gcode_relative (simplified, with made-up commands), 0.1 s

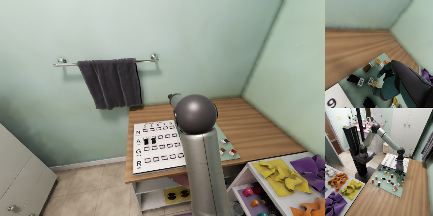R 625 -64 67, 0 0 -100, 44 -90 0, 16, tips 14 25 124, 16 69 126, 7 43 74, -10 40 66, -21 39 59. Base. Camera 29 147 639, 79 -6 -61, -7 -100 0

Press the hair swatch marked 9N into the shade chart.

G91 G1 X0.4 Y-0.6 Z-2.7 A0.2 B0.2 C0.1 S16.2
